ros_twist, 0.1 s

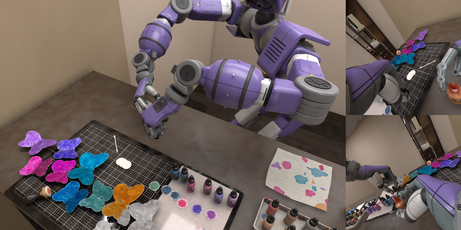R 556 209 103, -50 77 -39, 84 54 0, 18, tips 15 30 124, 24 63 125, 6 64 125, -10 43 56. L 585 312 109, 0 -1 -100, -97 -24 0, 5, tips 15 -32 125, 15 -60 126, 6 -44 65, -10 -41 58. Camera 654 823 659, -17 -71 -68, -97 24 0

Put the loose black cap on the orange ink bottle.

right_twist: {linear: {x: 0.000, y: 0.000, z: 0.000}, angular: {x: 0.00, y: 0.00, z: 0.00}}
right_gripper: {position: 0.003}
right_thumb: {thumb_x: 0.000, thumb_y: 0.000, thumb_z: 0.000}
right_index: {index_x: 0.000, index_y: 0.000, index_z: 0.000}
right_middle: {middle_x: 0.000, middle_y: 0.000, middle_z: 0.000}
right_ring: {ring_x: 0.000, ring_y: 0.000, ring_z: 0.000}
left_twist: {linear: {x: -0.038, y: -0.104, z: 0.126}, angular: {x: -0.01, y: -0.01, z: 0.73}}
left_gripper: {position: 0.000}
left_thumb: {thumb_x: 0.000, thumb_y: 0.000, thumb_z: 0.000}
left_index: {index_x: 0.003, index_y: 0.012, index_z: -0.002}
left_middle: {middle_x: 0.000, middle_y: 0.000, middle_z: 0.000}
left_ring: {ring_x: 0.000, ring_y: 0.000, ring_z: 0.000}
